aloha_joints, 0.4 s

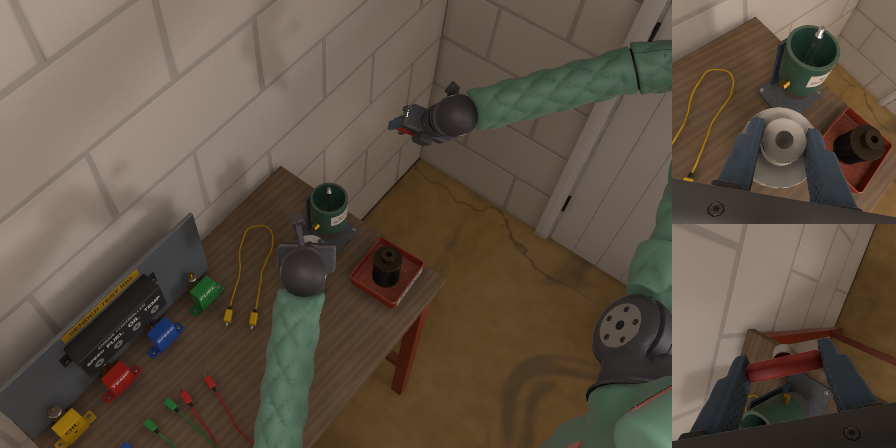R joints 34 108 -54 121 -126 46 -57, 576 -739 285, 53 -31 -79, -85 -21 -48, 55. L joints 59 0 -67 95 -127 68 7, 690 -395 270, 19 -67 -72, -96 -27 0, 33. Torso joints 795. Camera 425 311 1584, 15 -50 -85, -95 -30 1
[1.023, 0.005, -1.162, 1.652, -2.223, 1.188, 0.115, 0.30, 0.590, 1.893, -0.944, 2.111, -2.194, 0.797, -0.998, 0.50, 0.795]

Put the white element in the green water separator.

[1.121, -0.154, -1.149, 1.460, -2.134, 1.183, 0.020, 0.28, 0.591, 1.894, -0.944, 2.114, -2.196, 0.798, -0.996, 0.41, 0.796]
